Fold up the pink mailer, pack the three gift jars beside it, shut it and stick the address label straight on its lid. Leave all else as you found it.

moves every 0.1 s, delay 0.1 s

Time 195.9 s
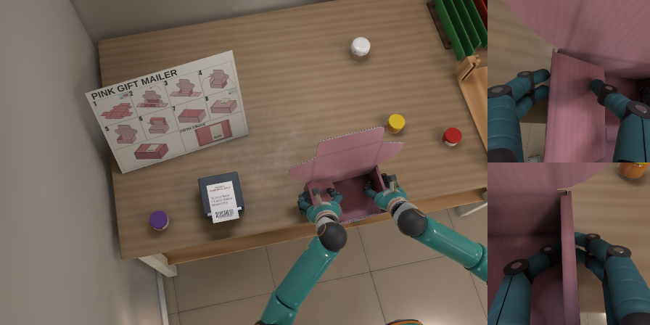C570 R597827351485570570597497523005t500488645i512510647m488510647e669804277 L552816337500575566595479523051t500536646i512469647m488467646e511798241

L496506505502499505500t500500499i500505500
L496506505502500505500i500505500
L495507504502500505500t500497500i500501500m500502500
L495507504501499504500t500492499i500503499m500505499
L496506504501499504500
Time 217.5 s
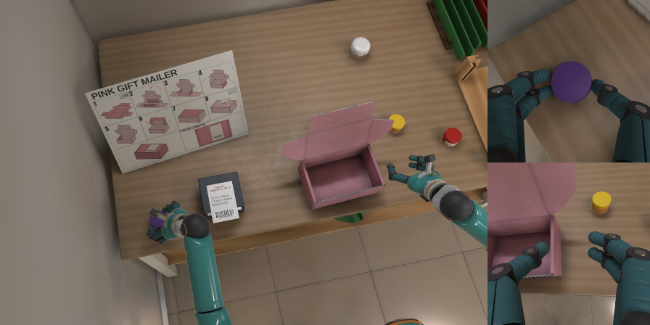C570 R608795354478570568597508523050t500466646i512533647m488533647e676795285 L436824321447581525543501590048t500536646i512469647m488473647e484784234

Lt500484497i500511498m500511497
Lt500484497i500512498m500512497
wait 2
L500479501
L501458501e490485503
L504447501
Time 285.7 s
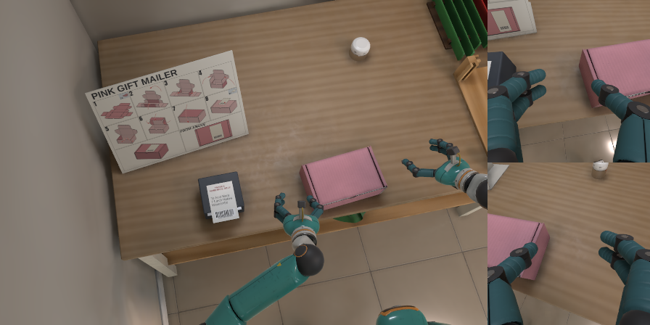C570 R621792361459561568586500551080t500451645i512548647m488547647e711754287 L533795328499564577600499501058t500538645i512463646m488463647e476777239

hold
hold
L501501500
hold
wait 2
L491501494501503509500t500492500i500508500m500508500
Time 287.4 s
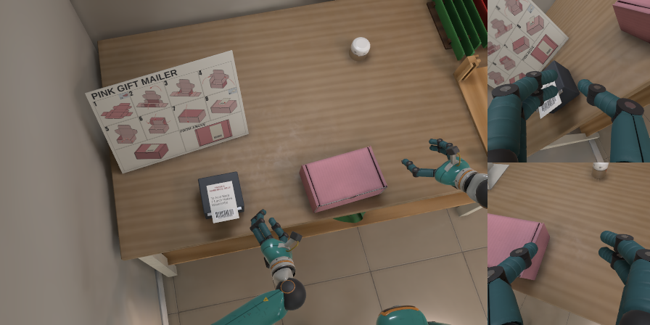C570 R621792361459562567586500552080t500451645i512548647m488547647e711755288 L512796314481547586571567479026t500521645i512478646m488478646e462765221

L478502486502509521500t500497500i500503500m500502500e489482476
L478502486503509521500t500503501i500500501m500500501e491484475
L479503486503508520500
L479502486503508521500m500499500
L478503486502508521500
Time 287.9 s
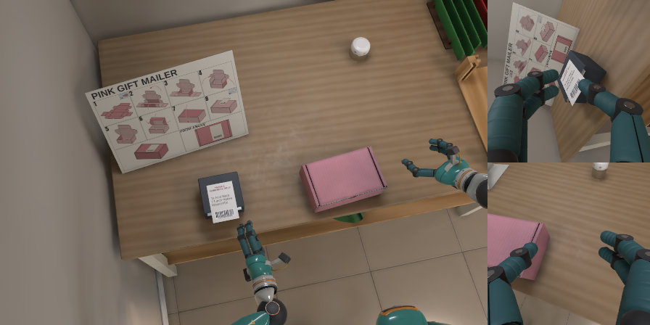C570 R621792361459562568586500552080t500451645i512548647m488547647e711755288 L500797307479534592536590475025t500522645i512479647m488479647e457757208

L478503486502508521500
L479502487502508519500
L487502492501505512500
hold
hold
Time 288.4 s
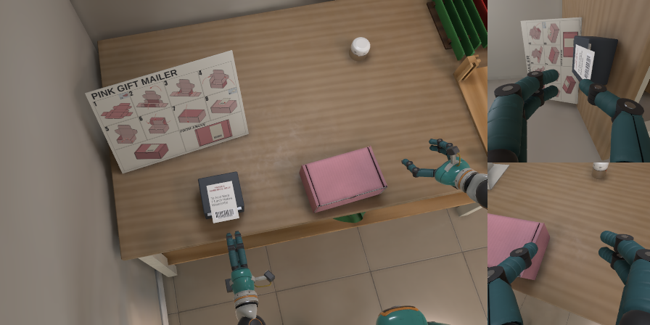C570 R621792360459562568586500552080t500451645i512548647m488547647e711754288 L490798301482525595504597476026t500522645i512479647m488479646e455750196

hold
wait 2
L499499500
L499499500501500500500
hold
hold
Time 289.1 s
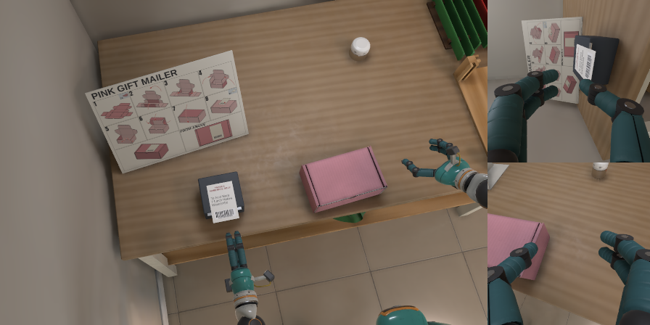C570 R621792361459562568586500552080t500451645i512548647m488547647e711755288 L490798301481524595505597477026t500522645i512479647m488479646e455750196

hold
L496514509
L492528517e503520514
L492533520
L492528520500499500500
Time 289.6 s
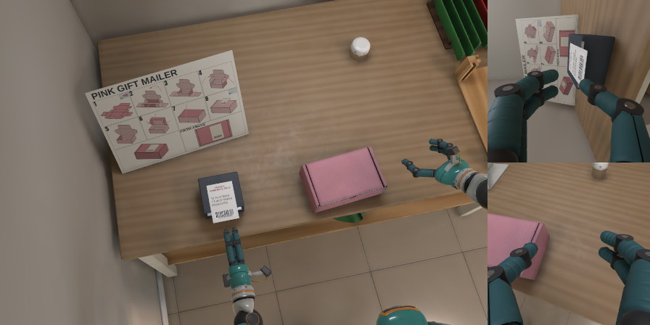C570 R621792360459562567586500551080t500451645i512548647m488547647e711755288 L488806306481524595505597477026t500522645i512479647m488479646e456755199

L493520519
L494511519
L495505520
L496503518
L498501511
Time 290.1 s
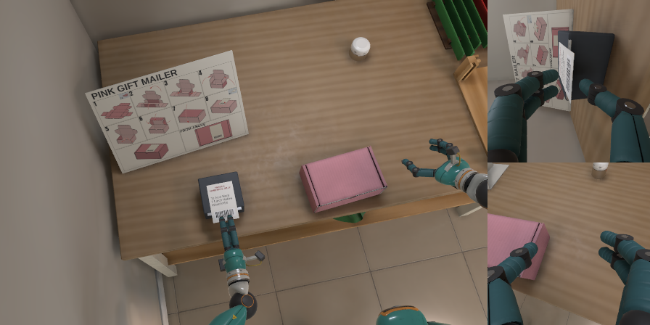C570 R621792361459562568586500551080t500451645i512548647m488547647e711754288 L485814317481523595505597477026t500522645i512479647m488479646e458764206

hold
hold
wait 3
L500501499
hold
hold
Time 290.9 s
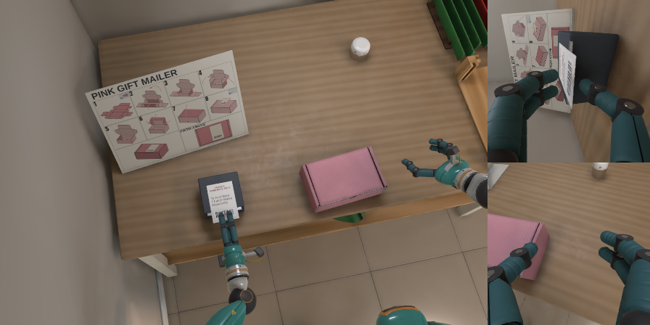C570 R621792361459562568586500552080t500451645i512548647m488547647e711755288 L485814319481524595505597477026t500522645i512479647m488479646e459764208

hold
Lt500495500i500506500m500504500
hold
Lt500495500i500506500m500504500
Lt500495500i500506499m500505500
Lt500495500i500506500
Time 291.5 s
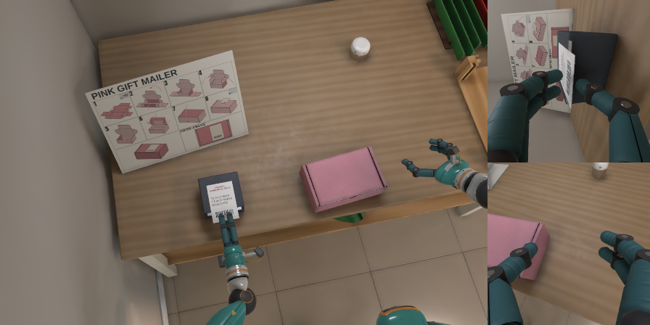C570 R621792361459562568586500552080t500451645i512548647m488547647e711755288 L485814319481524595505597477017t500517645i512485647m488483646e459764208

Lt500495500i500506500m500504500
Lt500495500i500505500m500505500
Lt500495500i500506500
Lt500495500i500506500m500505500
Lt500495500i500504500m500505500
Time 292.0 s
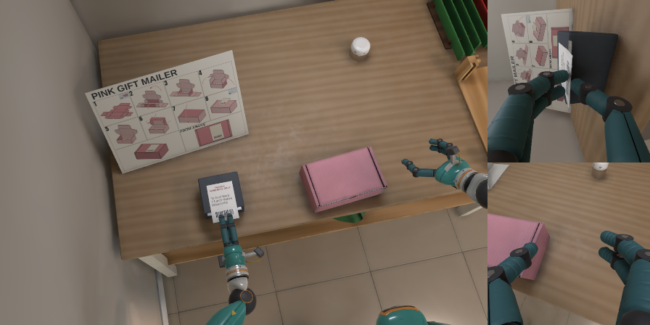C570 R621792361459562568586500552080t500451645i512548647m488547647e711755288 L485814319481524595505597477002t500510646i512493647m488489646e459764208

Lt500499500i500501499m500505500
Lm500505500
Lt500494497i500507497m500503498
Lt500485492i500514494m500508495
Lt500477487i500519491m500514492
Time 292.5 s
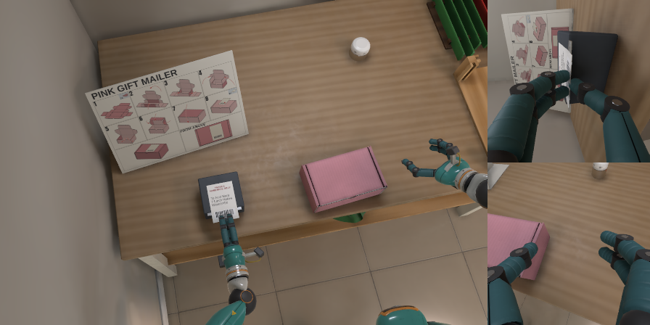C570 R621792361459562568586500551080t500451645i512548647m488547647e711755288 L485814319481524595505597477000t500509646i512494647m488494646e459764208

L500497499t500476486i500520490m500516492e499494502
L501491498
L502485495i500520490
L502480491
L502477489m500516492
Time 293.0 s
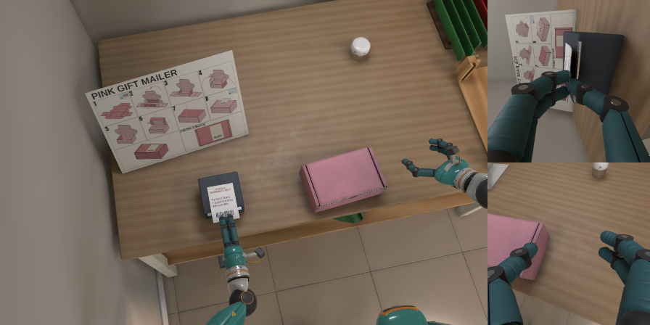C570 R621792361459562567586500552080t500451645i512548647m488547647e711755288 L485809317481524595505597477000t500506645i512495646m488494646e458761207

L503476488
L503476488
L503477488
L503477488
L503476489e497478491
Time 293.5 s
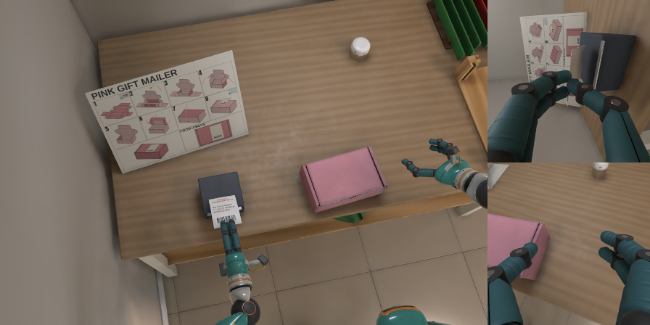C570 R621792361459562568586500552080t500451645i512548647m488547647e711755288 L486795310481524595505597477000t500506645i512495646m488494646e455750201

L502481491
hold
hold
R500500500
hold
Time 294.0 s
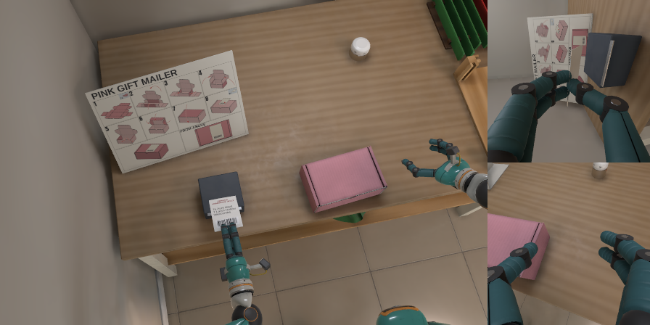C570 R621792361459562568586500551080t500451645i512548647m488547647e711755288 L487790308480524595505597477000t500506645i512495646m488494646e455745199

Rt500492500i500509500m500509500 L510500504
Rt500484500i500517500m500517500 L527500510
Rt500475500i500524500m500524500 L540500515499499499500e506525536
Rt500474496i500527495m500527495 L543500516e510526542
Rt500477492i500525490m500525490 L544500516500499500500e514529543
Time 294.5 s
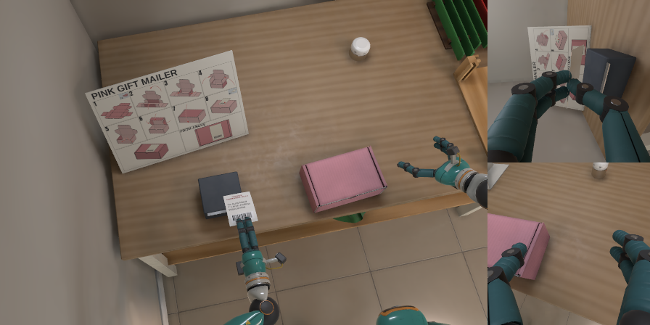C570 R621792360459562568586500551119t500431646i512568647m488568647e711754288 L499790312480525595506597476000t500506645i512495646m488494646e456752207

Rt500484492i500516491 L543501515500498500500e518530544
R493500503496503501500 L543500516e522528544
R480499509488507503500t500497498i500504498e476508524 L543501516499499500500e525525543
R470499513482509503500t500498498 L542501516499499499500e529523542
R467498513480509503500t500500499 L542501516500499499500e532520540
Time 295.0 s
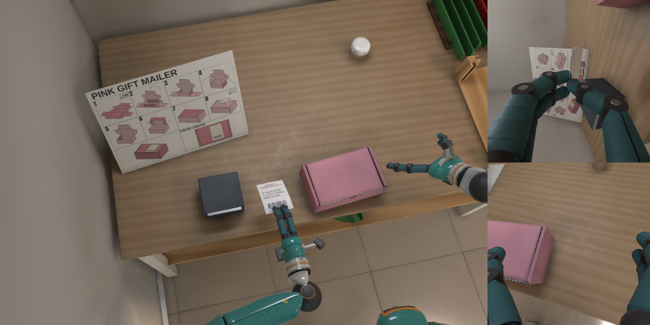C570 R615792363462568563589508545126t500412637i512588638m488588638e707757292 L524790320478526594506597475000t500506645i512495646m488494646e467767231

R465500511481509503500 L543501516500499500500e535518538
R461501509484508503500 L544499516500499500500e538515536
R460506506488506502500 L543500516499499499500e539512533
R460509502494504501500 L543501516499499499500e541510531
R461511499 L543501516e542508528
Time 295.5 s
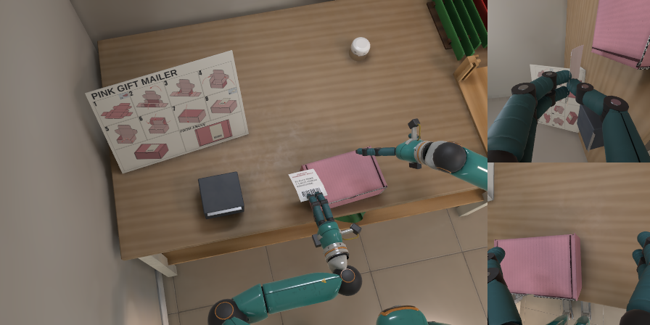C570 R595793368466582545593524527126t500411637i512588638m488588638e683762309 L547791329476526593508596475000t500506645i512495646m488494646e486776251

R462511498 L543501515500499500500e542506525
R470508498 L544500515e544504523
R487504499 L543500516499499499500e544502519
L540503517e542501515
R501500500 L535508518e538501511
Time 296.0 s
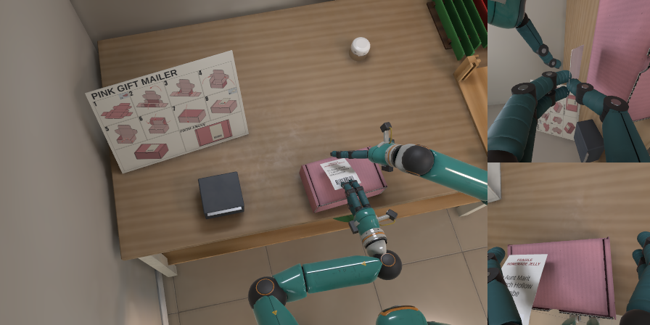C570 R580798367466582545593524526126t500411637i512588638m488588638e668766313 L571791337474527593509596474000t500506645i512495646m488494646e510779264

L525511515500500500500e528502507
L511505507
hold
L499500500
hold
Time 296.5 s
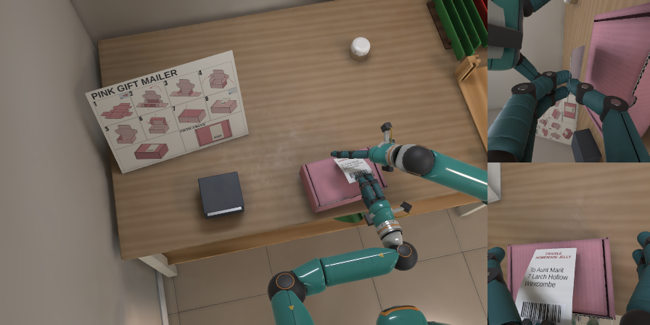C570 R581798367466582546593524526126t500411637i512588638m488588638e668766313 L580794342474527593509596474000t500506645i512495646m488494646e522779267

L500505500
L499513501
L499519501
L499518500
L500516500
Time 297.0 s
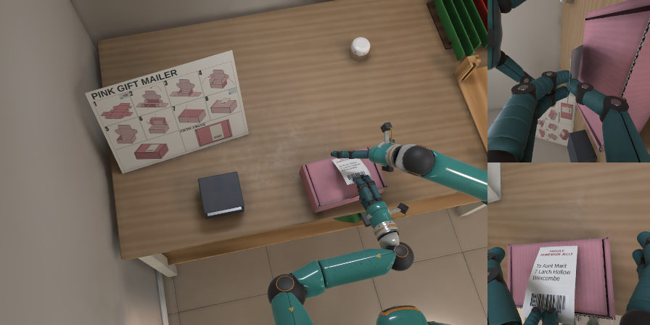C570 R581798367466582546593524526126t500411637i512588638m488588638e668766313 L579800342474527593509596474000t500506645i512495646m488494646e522782266

L500516500
L500512500e502502499
L500506500
hold
hold
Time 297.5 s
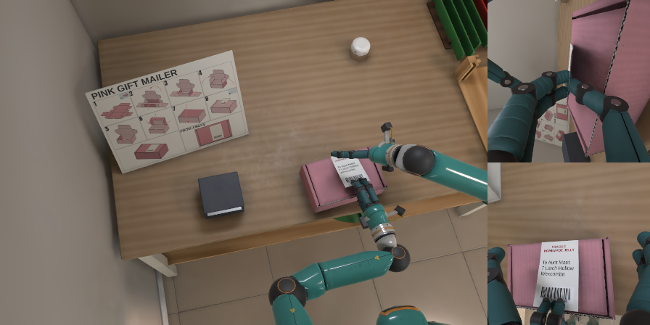C570 R581798367466582546593524526126t500411637i512588638m488588638e668766313 L579805342474527593509596474000t500506645i512495646m488494646e523784265

hold
R513513502
R525525505 L500500500498500500500
R529530506 L501499499491500498500
R525529505500499501500 L501497498486500495500
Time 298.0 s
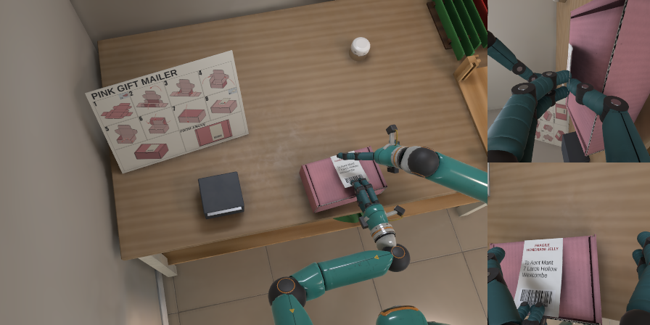C570 R588805368466582545593524526126t500411637i512588638m488588638e673768311 L579806342474530592509595471000t500506645i512495646m488494646e523784265

R515527502 L500498498489500496500
R505522501
R500517500
R500514500
R500512500
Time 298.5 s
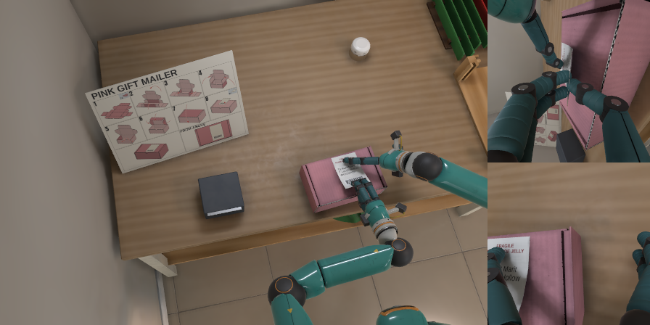C570 R593817369465582545593525527126t500411637i512588638m488588638e678773306 L579805341476542587513591460000t500506645i512495646m488494646e522783265

R500511500
R500510499
Rt500503502
Rt500504503
Rt500505504
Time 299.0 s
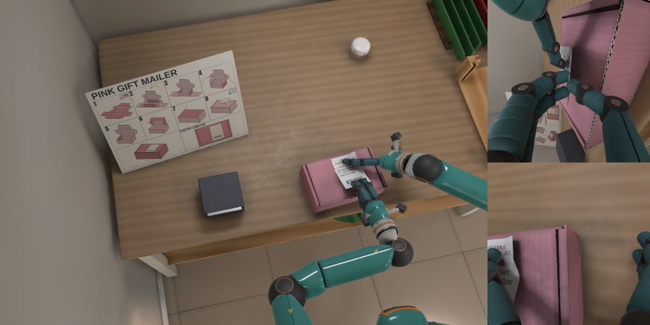C570 R593819370463581545592527527126t500408634i512588638m488588638e679775305 L580805341476542587513591460000t500506645i512495647m488494645e522783265

Rt500506505
hold
R499506499500500496500t500507505
R499506499t500507505 Lt500479488
Rt500508505 L499499501
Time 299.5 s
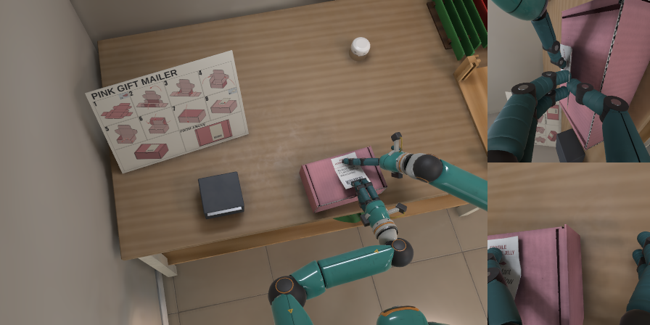C570 R593819369463581545592528527126t500408635i512588638m488588638e679775305 L580805341476542587513591460000t500506645i512495647m488494645e522783265

hold
L499499501
Rt500508504
hold
hold
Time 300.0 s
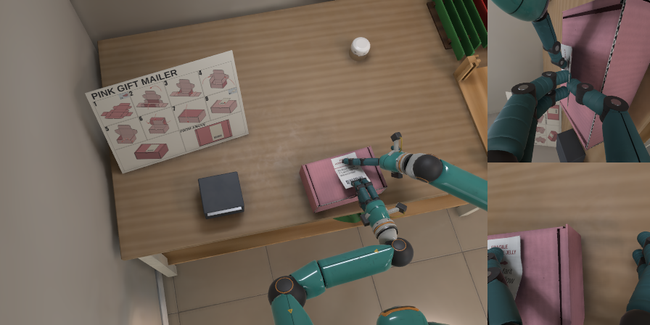C570 R593819369462581545592528527126t500410636i512588638m488588638e679775305 L580805341476542587513591460000t500506645i512495647m488494645e522783265

Rt500508505 Lt500489494i500510495m500508496
L499499501t500499500i500501500m500501500
Rt500509505 Lt500502500i500499500m500499500
Lt500503500i500497500m500497500
Rt500509505 Lt500504500i500496500m500496500
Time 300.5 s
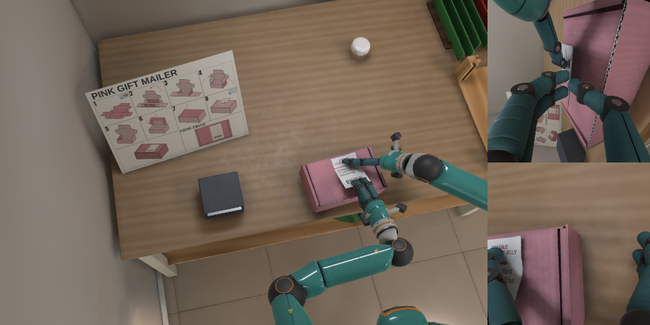C570 R593819369463581545592528527126t500410636i512588638m488588638e679775305 L579805341476542587513591460000t500508645i512494647m488493646e522783265

Lt500508500i500491500m500492500
Rt500509506 Lt500509500
Lt500508500m500495501
Rt500510506 Lt500506500
hold
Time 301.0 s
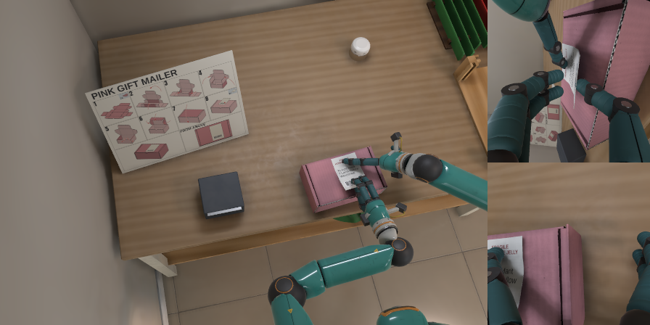C570 R593819369462581545592528527126t500410637i512588638m488588638e679775305 L579805341476542587513591460016t500518645i512485647m488486646e522783265

hold
hold
L500499500t500499501
hold
L500499501t500498501
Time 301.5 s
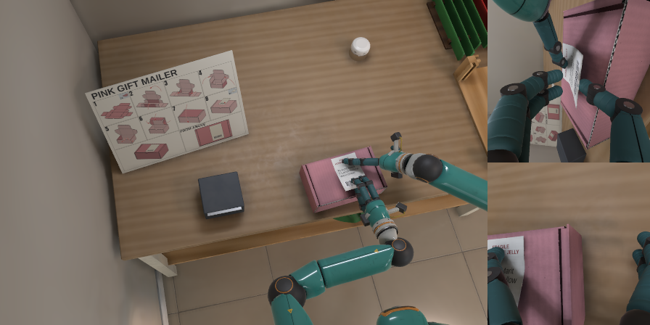C570 R593819369462581545592528527126t500411637i512588638m488588638e679775305 L579804341476542587513591460019t500520646i512485647m488485647e522783265

Lt500498500
Lt500497500
hold
hold
hold
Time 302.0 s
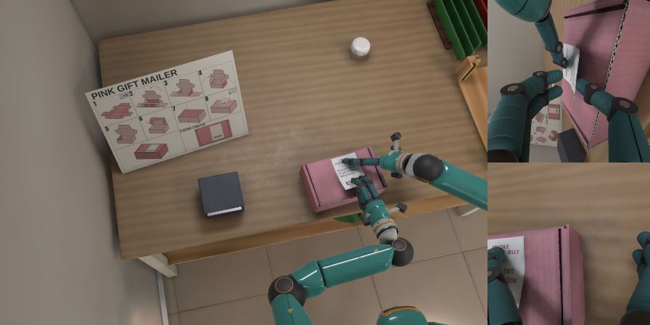C570 R593819369462581545592528527126t500411637i512588638m488588638e679775305 L579804341476542587513591460015t500517646i512485647m488485647e522782265

Rt500510505
L500501501t500500499
hold
hold
hold
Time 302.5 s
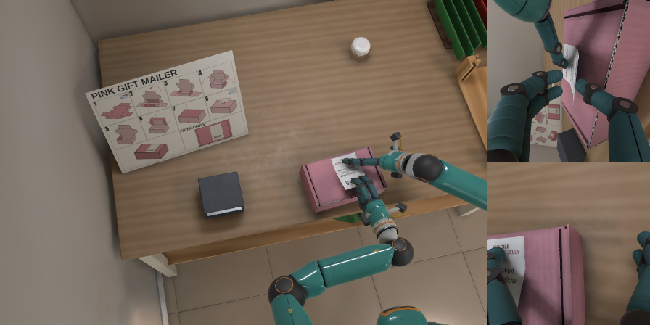C570 R593819369462581545592528527126t500411637i512588638m488588638e679775305 L579804341476542587513591460015t500517645i512485647m488485647e522783265

hold
L500501500
L501501498
L502500496
L502500495
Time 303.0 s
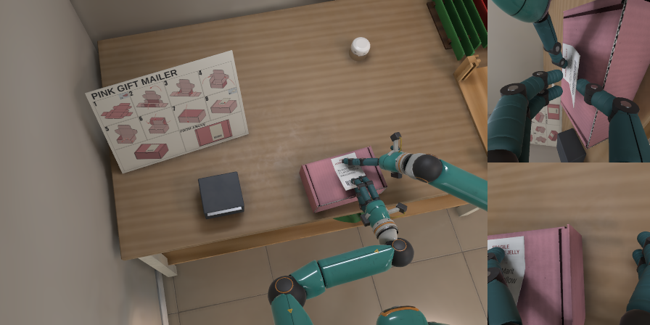C570 R593819369462581545592528527126t500411636i512588638m488588638e679775305 L580804341476542587513591460016t500518646i512485647m488485647e522783265

R500500500500500500500 L500500502
hold
Rt500507504 Lt500498500
L500500500t500499500
R501503501t500503502
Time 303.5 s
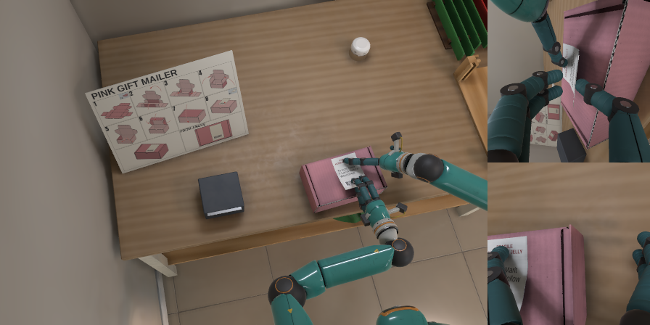C570 R592818369461580545591529528126t500415639i512588638m488588638e679776305 L580804341476542587513591460015t500516645i512485647m488485647e522783265

hold
Rt500502501
Rt500502501
Rt500501501
Rt500501501
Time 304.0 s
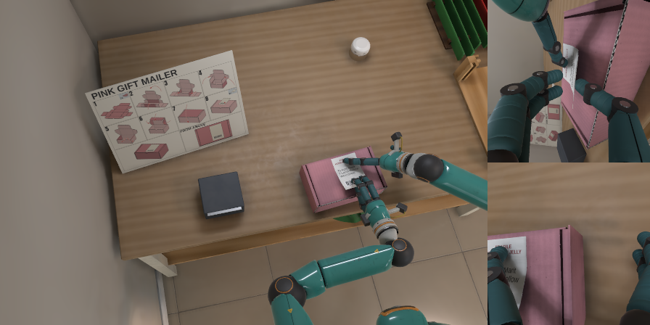C570 R593818369461580545592529528126t500414638i512588638m488588638e679775305 L580804341476542587513591460014t500516645i512485647m488485647e522783265

Lt500501501
R500505500500501497500t500501500
R501507500500501496500t500501500
R502510499500501495500t500501500
R502512499500501494500 L500501500500499500500
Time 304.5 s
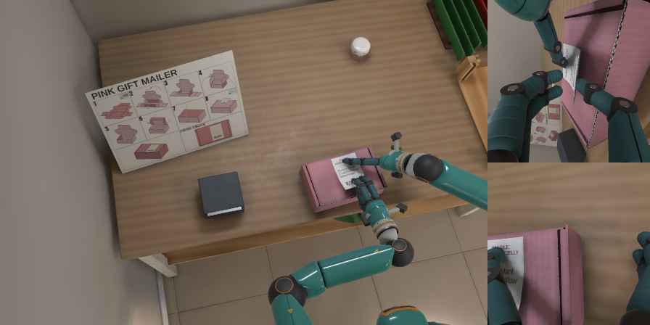C570 R593819370463581545592527527126t500410636i512588638m488588638e679775305 L580804341476542587513591460015t500517646i512485647m488485647e522783265

R501512498t500504503
L500501501500500500500t500500499
Rt500507505
Rt500508506
Rt500509506
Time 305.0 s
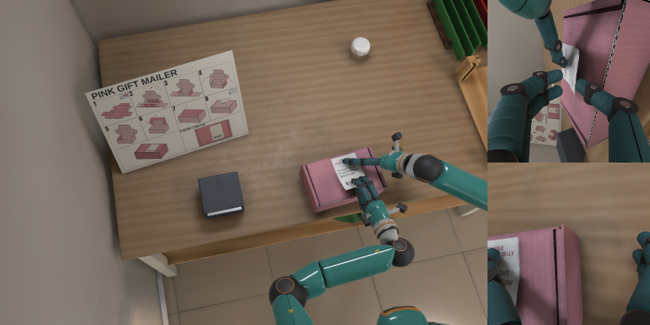C570 R594820370464581546593527526126t500407634i512588638m488588638e679776305 L580805341475542587513591460015t500517645i512485647m488485647e523783265

Rt500510506
Rt500510506
Rt500511506
Rt500511507 L500500498
L501500496
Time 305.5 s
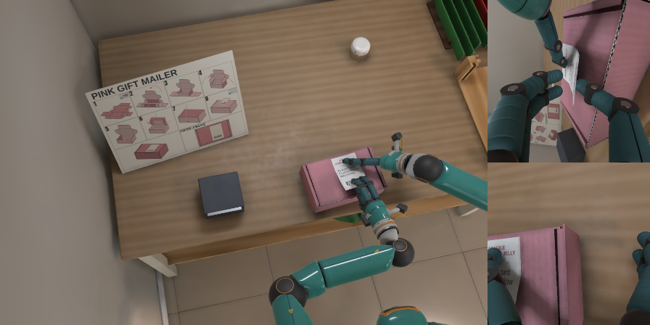C570 R594819369463581545593528526126t500408635i512588638m488588638e679776305 L580804341475542587513591460015t500517645i512485647m488485647e523783265

Rt500512507 L501501495
Rt500512507 L502501494
R500500500500500500500t500513507 L500500501
Rt500513508 Lt500497499
hold
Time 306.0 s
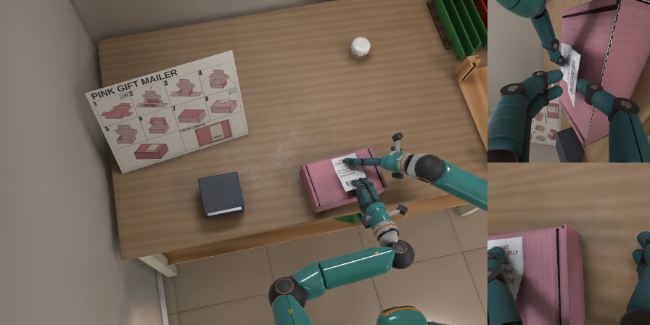C570 R593819369460580545591531526126t500414638i512588638m488588638e680776304 L580805340475542587513591460016t500518645i512485647m488485647e523784265

hold
Rt500506503
Rt500505502
R501504501500501497500t500504502 L500500500
R501500500500501494500t500504501
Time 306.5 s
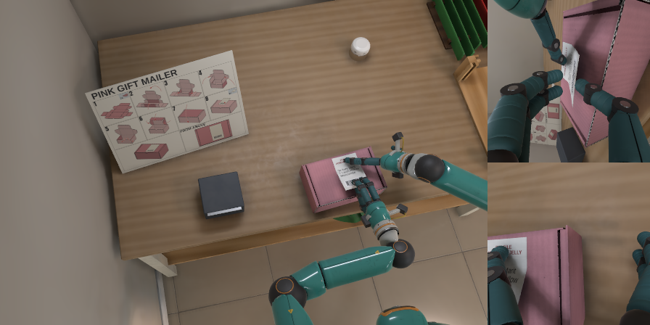C570 R593818369461580545592530527126t500414639i512588638m488588638e680776304 L580805340475542587513591460015t500517645i512485647m488485647e523784265

R502495498500501492500t500504501
R503497491500501493500t500503501
R505501484t500501501
R505507486t500499500
R503511494t500499500
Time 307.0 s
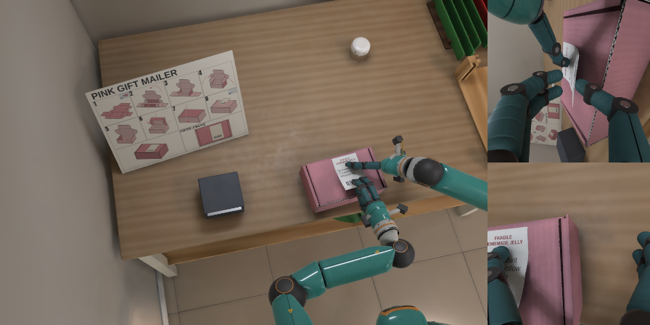C570 R595817365467583546594523526126t500415639i512588638m488588638e680775305 L580804340475542587513591460015t500516645i512485647m488485647e523783265

R501514498t500499500
R500516498
R500515498t500502501 L500503499
L500504497t500501500
L501502496
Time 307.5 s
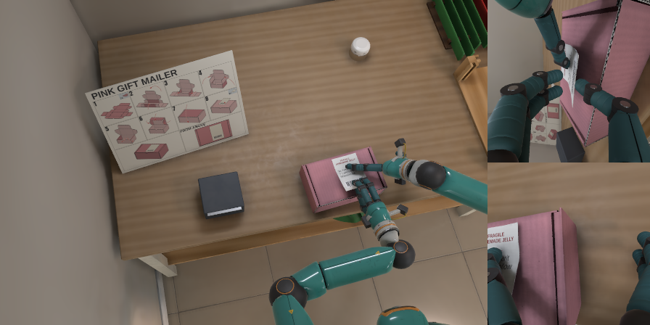C570 R596819365465582546593526525126t500408635i512588638m488588638e682776303 L580805340475542587513591460015t500516645i512485647m488485647e523784265

Rt500507505 L501500495
Rt500508506 L502500494
Rt500510507 L502500494
Rt500511507 L503500495t500498500
Rt500512507 Lt500498500
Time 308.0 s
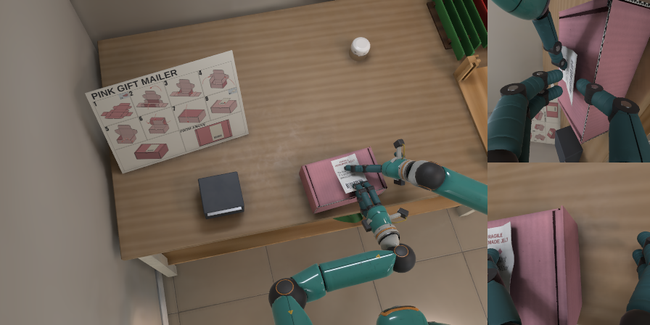C570 R595820364464582545593526526126t500406634i512588638m488588638e682777303 L581806337475542587513591460016t500518646i512485647m488485647e523785264

Rt500512508 Lt500499500
Rt500513508 L499500501
R501508500t500514508 L499500499
R501500499t500514508 L497495487
R501491497t500515508e497491506 L494489473
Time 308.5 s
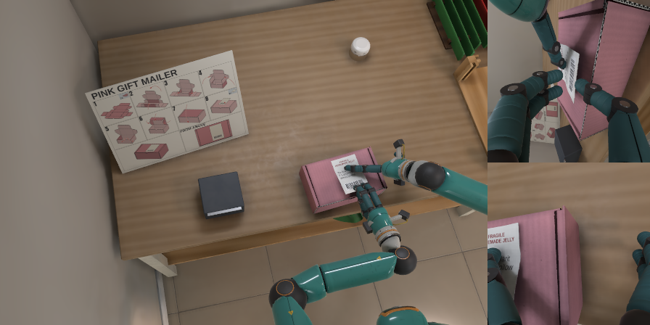C570 R595819364464582545593526526126t500408635i512588638m488588638e681777303 L581805336475542587513591460015t500517646i512485647m488485647e523785264

R503491490e502492503 L483485469e479500494
R505498483501501497500e507498497 L474485472e471497493
R504506486t500503501 L480491482
R503511494t500500501 L492497494
R501515498t500499500 L498501500
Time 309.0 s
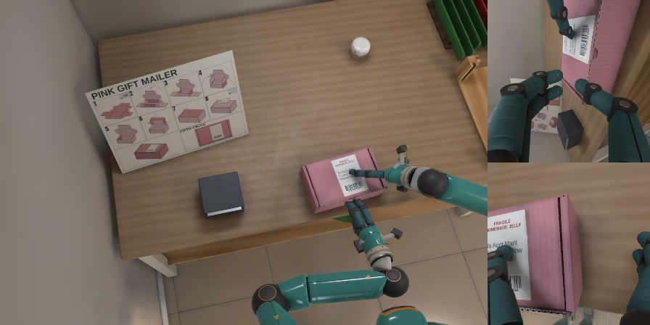C570 R596817359467582546594524525126t500419641i512588638m488588638e684775303 L572799323476542587513591460015t500517646i512485647m488485647e512785261

R501517498t500499500
R499515498t500500499
R498512497t500501500
R498502497
R499492497
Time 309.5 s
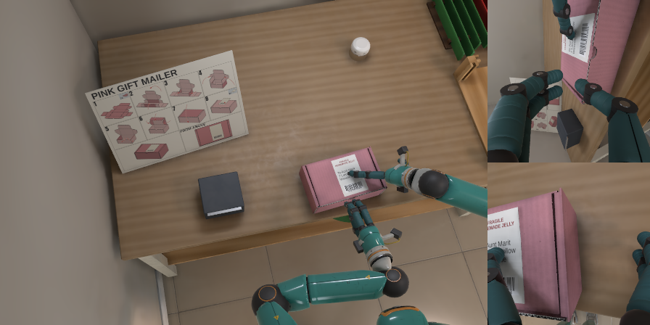C570 R596819359466582546594526524126t500411636i512588638m488588638e684776302 L572799323475542587513591460015t500517646i512485647m488485647e512786261

R501492490
R504497483t500502502
R505505486t500498499
R502509495
R500512500t500497498
